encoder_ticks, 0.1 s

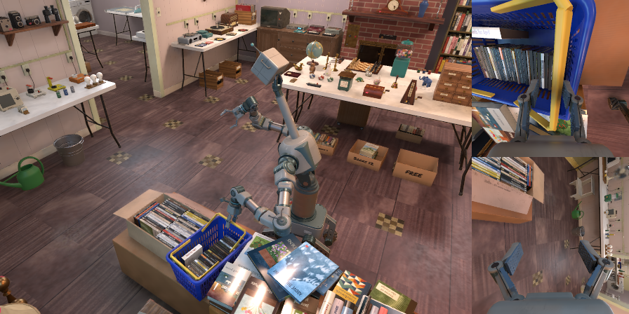R joints 112 12 -39 108 -128 108 156, 596 1 653, 70 36 -61, 68 -10 73, 96. L joints -23 63 45 137 -122 99 5, 341 492 264, 9 25 -97, -31 -91 -26, 42. Torso joints 66. Base. Camera -206 1708 1637, 32 -76 -56, -92 -39 0
3320,2186,1606,3281,592,3281,3818,96,1783,2770,2565,3607,661,3178,2106,42,66,0,0,2048

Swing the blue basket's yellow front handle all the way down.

3368,2226,1546,3260,705,3320,3869,96,1781,2769,2554,3621,655,3176,2122,42,66,0,0,2048
